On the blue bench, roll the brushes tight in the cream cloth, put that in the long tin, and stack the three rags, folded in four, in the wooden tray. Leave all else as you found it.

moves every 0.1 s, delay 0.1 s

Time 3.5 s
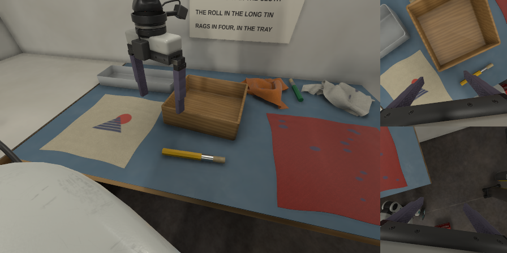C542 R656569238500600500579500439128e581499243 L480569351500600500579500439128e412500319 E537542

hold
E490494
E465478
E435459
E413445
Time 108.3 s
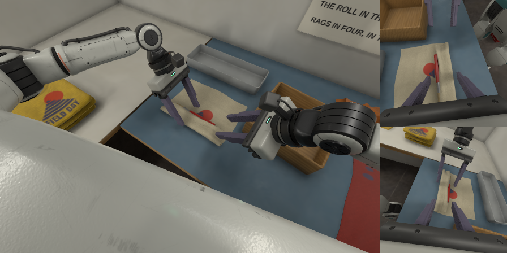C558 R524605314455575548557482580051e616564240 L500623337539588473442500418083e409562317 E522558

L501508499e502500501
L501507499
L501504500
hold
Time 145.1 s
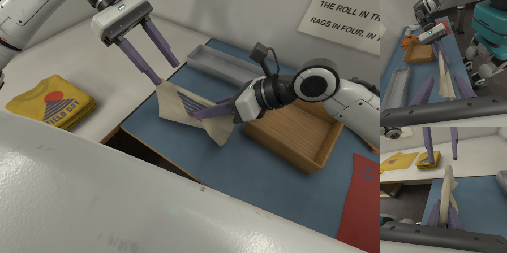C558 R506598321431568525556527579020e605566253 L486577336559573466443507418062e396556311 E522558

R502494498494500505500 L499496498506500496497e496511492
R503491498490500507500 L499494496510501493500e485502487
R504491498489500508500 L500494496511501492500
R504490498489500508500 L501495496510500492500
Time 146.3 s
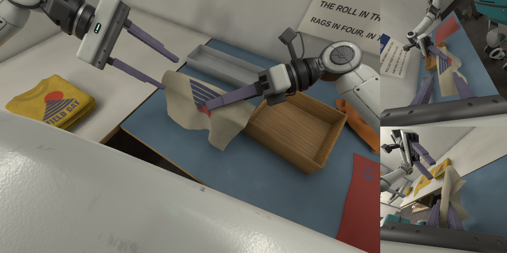C558 R512587319411546497537576553020e603569254 L488572331580560495453557433059e379556292 E522558

R505493498488500508500 L505499495510501492500
R505494499489500508500 L505500496510501492500
R505494499489500509500 L505500497510500492500
R505494499488500509500 L505501497511500493500
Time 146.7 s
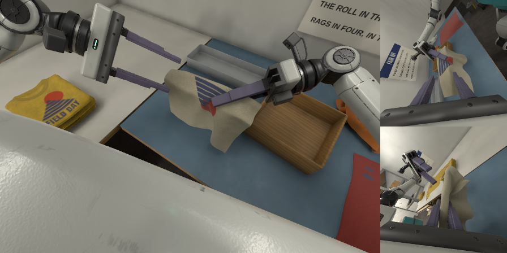C558 R515584318405531489525590536020e600572254 L491571328587549505462574445059e376563282 E522558

R504494499488500508500 L505502497511500493500
R504494499488500508500 L505503497510500493500
R505495499488500508500e497503501 L505504498510500492500
R505495499488500508500e497503501 L505505498511500492500
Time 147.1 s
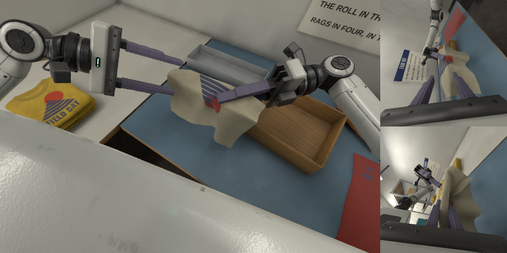C558 R516582318403517485514597520020e598574254 L493572327592539511469585457059e378572275 E522558

R505495500488500508500e495505500 L506505498511499493500
R504496499488500508500e494506500 L506505497510500493500
R504496500489500509500 L506507498510500493500
R504496500489500509500 L506508499511500493500
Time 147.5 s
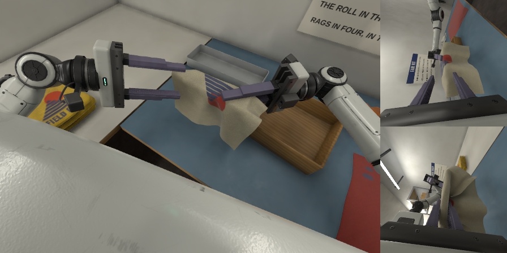C558 R519580317401502483502600502020e597576255 L495574326595525517480594472059e382583265 E522558

R505496500488500508500 L507508499511500493500
R504497500490500507500 L506506499509500494500
R502499500495500504500 L503503499
L500501500501500499500
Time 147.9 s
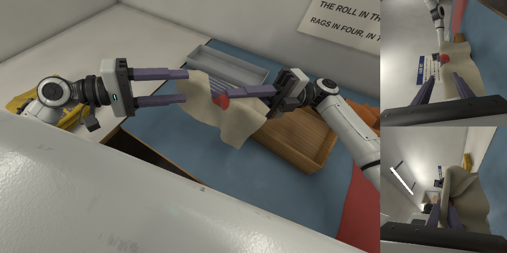C558 R520579317402488484490599486020e594579254 L498577326597513520490598486059e389592256 E522558

hold
hold
hold
hold
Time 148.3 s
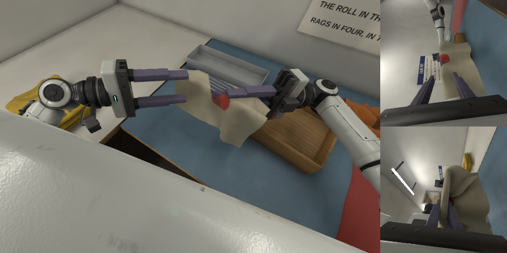C558 R520579317402488484490598486020e594579254 L498578326597513520490599486059e390593255 E522558

hold
hold
hold
hold
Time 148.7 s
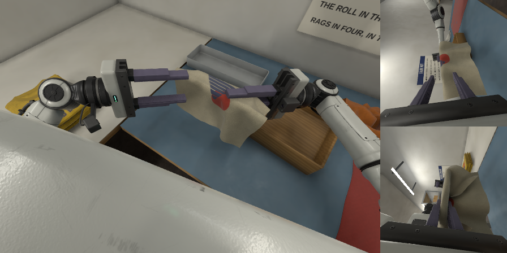C558 R520579317402488484490599486020e594579254 L498577326597513520490599486059e390593255 E522558

hold
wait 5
R499501503506500496500 L498496504496501503500
R499501507511500492500 L496492508491501506500
R499501509513500491500 L495492511490501506500
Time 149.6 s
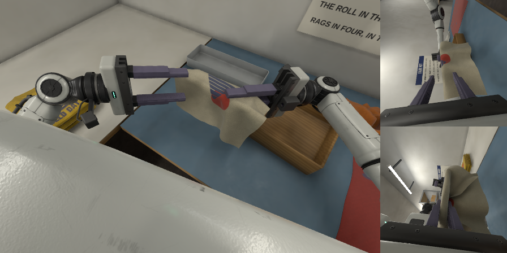C558 R520579318402493483494600492020e594578255 L497576327597517518487597482059e389591258 E522558

R499503509514500491500 L495492510490501506500
R499503509513500491500 L495492509490501506500
R500502509513500491500 L496492510491501506503
R499502508513500491500 L497492510491501506500
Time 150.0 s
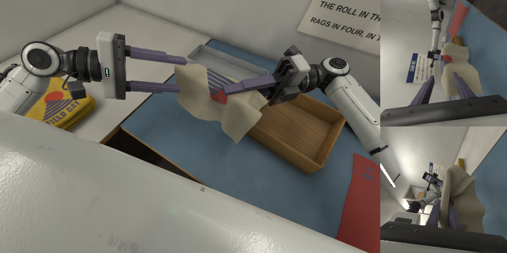C558 R520580322402511483509599512020e594573259 L495573332595528513477592467059e383583270 E522558

R499502508513500491500 L497493510491501506500
R500502509513500491500 L497494510491500506500
R500503509513501492500 L497495510491500506500
R499503509512501492500 L497496510491500506500
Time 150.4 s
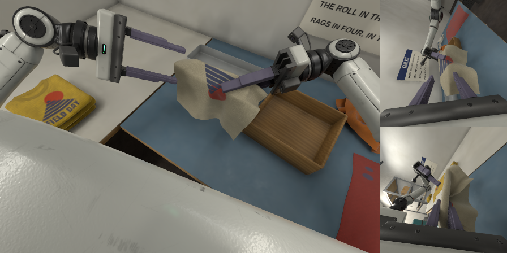C558 R520581326405528487522592532020e595568261 L494570336592539508468584455062e381573282 E522558

R499503509512500492500 L498496511491500506500
R499502510512500492500 L498496511492500506500
R499502511512500492500 L499497512492500505503
R500502511512500492500 L500498512492500505500
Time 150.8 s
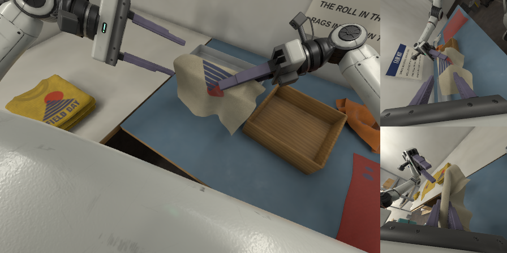C558 R519583331409541494534581548020e596565262 L493568341588548502461573445062e383566292 E522558

R499502512512500492500 L500498513493500506500
R499503513512500492500 L500497514493499506500
R499503513512500492500 L500497515493499506500
R499503513511500492500e502490503 L501498515493500506500
